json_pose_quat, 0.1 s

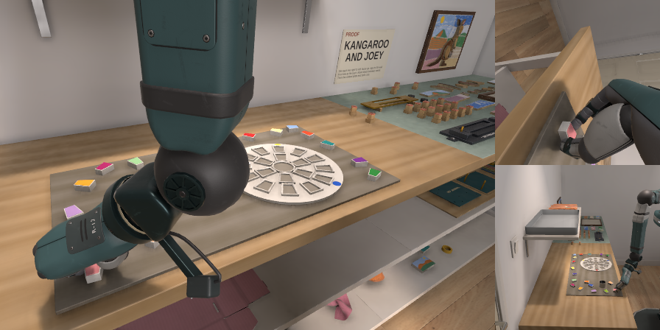R 457 371 23, 57 -6 -82, 15 99 3, 7, tips 15 32 125, 16 63 125, 6 44 68. Base. Camera 134 352 318, 74 -46 -48, -51 -86 4
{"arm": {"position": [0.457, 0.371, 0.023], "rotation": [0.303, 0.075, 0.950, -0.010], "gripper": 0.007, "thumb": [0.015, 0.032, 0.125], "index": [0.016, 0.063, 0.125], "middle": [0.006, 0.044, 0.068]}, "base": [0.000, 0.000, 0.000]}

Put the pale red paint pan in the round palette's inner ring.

{"arm": {"position": [0.455, 0.372, 0.022], "rotation": [0.360, 0.036, 0.932, 0.000], "gripper": 0.000, "thumb": [0.015, 0.033, 0.125], "index": [0.016, 0.061, 0.125], "middle": [0.006, 0.044, 0.069]}}
